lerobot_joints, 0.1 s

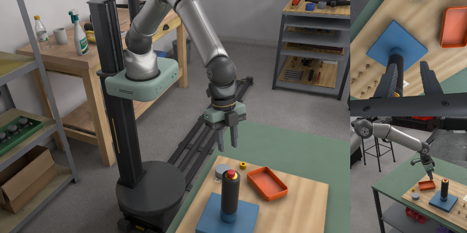R joints 30 44 -9 80 7 44 -1, 575 -384 233, 17 -14 -98, 63 77 0, 34. Torso joints 577. Base. Camera 780 -1072 801, -40 74 -54, 89 45 -5
{"j1.pos": 29.9, "j2.pos": 43.7, "j3.pos": -8.6, "j4.pos": 80.1, "j5.pos": 7.3, "j6.pos": 44.1, "j7.pos": -0.8, "grip.pos": 31, "t1.pos": 576.8, "forward.pos": 0.0, "left.pos": 0.0, "turn_left.pos": 0.0}

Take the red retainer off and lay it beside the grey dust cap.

{"j1.pos": 33.2, "j2.pos": 49.6, "j3.pos": -8.3, "j4.pos": 65.9, "j5.pos": 7.6, "j6.pos": 52.1, "j7.pos": -2.5, "grip.pos": 31, "t1.pos": 576.7, "forward.pos": 0.0, "left.pos": 0.0, "turn_left.pos": 0.0}
